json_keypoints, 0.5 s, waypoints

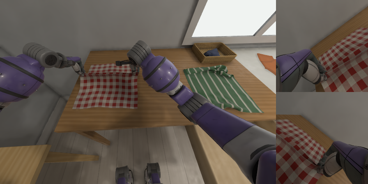R 597 -27 883, 7 -1 -100, 100 3 7, 0, tips 15 35 125, 21 48 125, 5 49 126, -12 47 122. L 621 277 883, 6 -1 -100, -99 8 -6, 0, tips 15 -36 125, 21 -49 125, 9 -51 126, -12 -47 122. Base. Head -6 54. Camera 172 -8 1261, 59 -6 -81, -10 -99 0
{"right": {"points": [589.0, -26.6, 1002.3, 587.3, -27.6, 881.9, 607.2, -27.1, 883.3], "thumb": [14.6, 34.7, 124.9], "index": [21.0, 48.3, 125.0], "middle": [5.0, 49.1, 125.9], "ring": [-12.5, 47.3, 121.8]}, "left": {"points": [613.5, 278.6, 1002.3, 611.0, 278.2, 881.9, 630.9, 276.5, 883.1], "thumb": [15.3, -35.9, 125.1], "index": [21.2, -49.4, 125.3], "middle": [8.6, -51.0, 126.0], "ring": [-12.1, -47.5, 121.8]}, "base": [0.0, 0.0, 0.000], "head": [-0.105, 0.942]}

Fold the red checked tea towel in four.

{"right": {"points": [597.9, -40.5, 1080.9, 612.7, -44.1, 961.5, 632.4, -44.7, 965.6], "thumb": [19.6, 74.3, 105.1], "index": [17.8, 26.4, 113.1], "middle": [5.0, 36.4, 118.6], "ring": [-12.5, 47.7, 121.8]}, "left": {"points": [638.4, 260.1, 1080.4, 653.8, 258.2, 961.0, 673.1, 255.4, 965.2], "thumb": [19.7, -74.9, 105.3], "index": [18.3, -26.3, 113.6], "middle": [5.4, -38.9, 119.2], "ring": [-12.1, -47.3, 121.8]}, "base": [0.1, 0.0, 0.000], "head": [-0.106, 0.942]}
